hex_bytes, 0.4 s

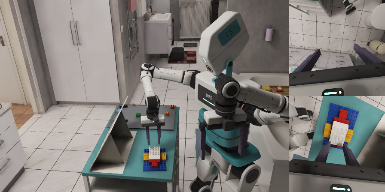R 2 927 1294, 0 100 -1, -100 0 -6, 47. L 239 617 775, 0 100 0, 99 0 10, 128. Base. Camera 1016, -2 44 90, 100 6 0

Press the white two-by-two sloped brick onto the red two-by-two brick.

34479180A8067F85A8A11800800800800800800000800800800
